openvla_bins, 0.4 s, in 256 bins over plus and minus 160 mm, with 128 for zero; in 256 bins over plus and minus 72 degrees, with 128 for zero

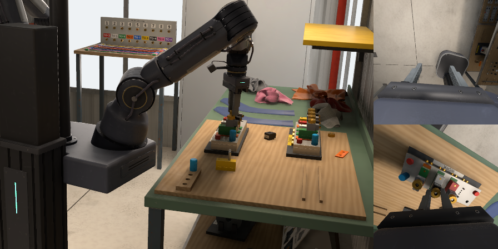R 158 -49 1796, -5 96 28, -31 -28 91, 24. L -525 -177 2006, -5 96 27, 96 12 -25, 70. Base. Camera 562, 4 -96 -27

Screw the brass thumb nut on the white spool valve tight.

128 128 128 124 212 152 37 128 128 128 128 128 128 162 128 128 128
